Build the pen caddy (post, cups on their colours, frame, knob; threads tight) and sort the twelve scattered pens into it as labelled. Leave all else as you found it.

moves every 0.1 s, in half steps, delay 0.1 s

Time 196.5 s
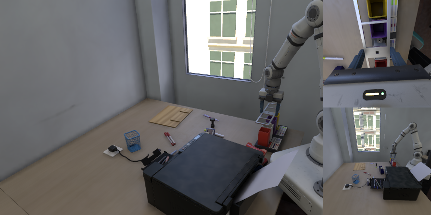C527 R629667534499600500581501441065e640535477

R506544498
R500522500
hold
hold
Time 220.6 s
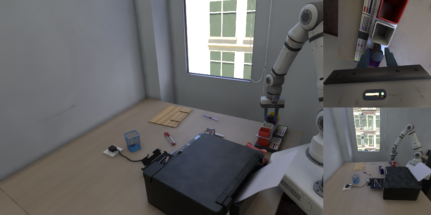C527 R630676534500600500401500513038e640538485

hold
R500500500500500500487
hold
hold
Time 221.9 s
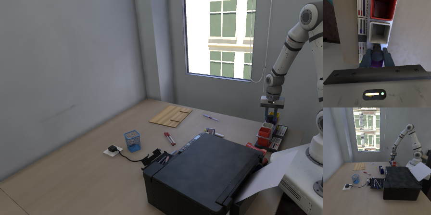C527 R630676534500600500413500550029e640538485

R500500500500620500500
R500500500500620500500
R500500500500620500500
R500500500500620500500
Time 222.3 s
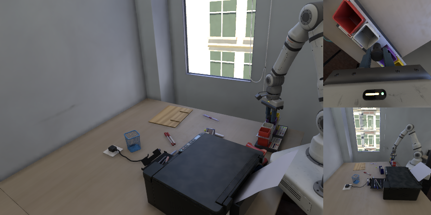C527 R630676534500600500479500598029e640538485

R500500500500620500500
R500500500500620500500
R500500500500620500500
R500500502500620500500
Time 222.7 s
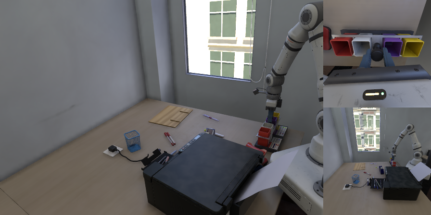C527 R630676534500600500559500581029e640538485

R500500502500620500500
R500500502500620500500
R500500502500620500500
R500500502500620500500
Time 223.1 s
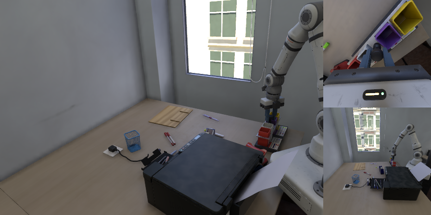C527 R630676533500600499599500511029e640538485

R500500502500620500500
R500500502500620500500
R500500502500620500500
R502500502500620500500
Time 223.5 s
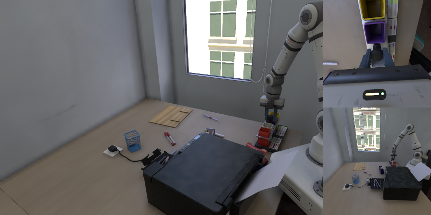C527 R630676534500600499575500433029e640538485

R502500502500620500500
R502500500500620500500
R502500500500620500500
R502500500500620500500
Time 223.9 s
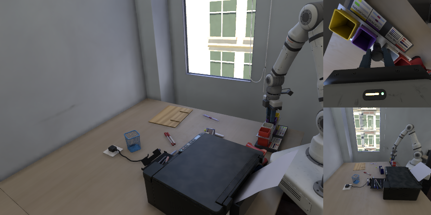C527 R630676534499600499500499400029e640538485

R502500500500620500500
R502500500500620500500
R502500500498612500500
R502500500498574500500
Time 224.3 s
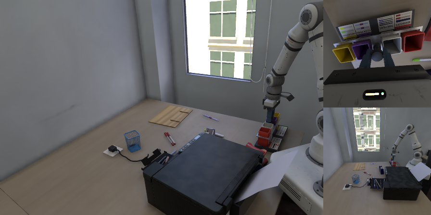C527 R630676534499600500426499433029e640538485

hold
R500500500500506500500
hold
hold
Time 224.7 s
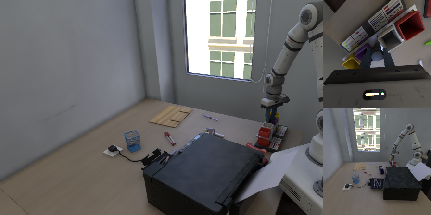C527 R630676534499600500408499461029e640538485

hold
R502500500500500500510
R502500500500500500509
hold
hold
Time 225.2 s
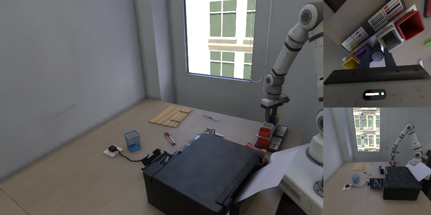C527 R630676534499600500408499461037e640538485

R500500498500474500500
R498500500500430500500
R500500500500394500500
R500500500500382500500
